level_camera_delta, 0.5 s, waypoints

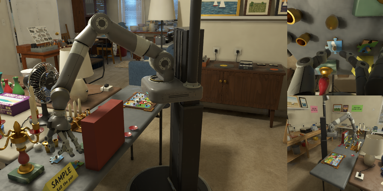R -443 666 1074, -12 96 -25, 90 -1 -44, 24, tips 0 -25 176, 30 125 157, 0 22 178, -30 125 157. Base. Camera 722, -1 34 94, 100 2 0

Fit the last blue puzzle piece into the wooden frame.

R497501497500500500499t500500500i500500501m500499500r500500500 B500500500
